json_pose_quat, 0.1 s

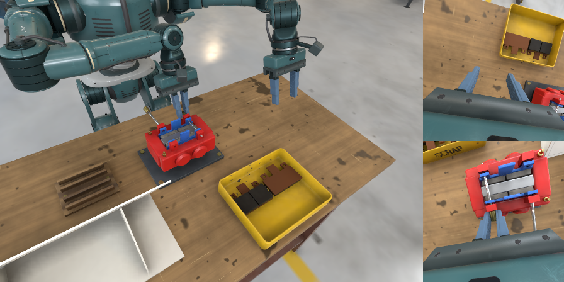R 419 35 977, 33 1 -94, 1 -100 0, 13. L 564 283 1044, 37 1 -93, 0 -100 -1, 60. Base. Camera 911 -232 1480, -53 41 -74, 55 83 7
{"right": {"position": [0.419, 0.035, 0.977], "rotation": [0.003, -0.986, -0.004, -0.166], "gripper": 0.013}, "left": {"position": [0.564, 0.283, 1.044], "rotation": [0.003, -0.982, 0.001, -0.190], "gripper": 0.060}, "base": [0.000, 0.000, 0.000]}

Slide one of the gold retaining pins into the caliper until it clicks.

{"right": {"position": [0.418, 0.035, 0.975], "rotation": [0.003, -0.985, -0.004, -0.173], "gripper": 0.000}, "left": {"position": [0.565, 0.283, 1.044], "rotation": [0.003, -0.982, 0.001, -0.189]}}
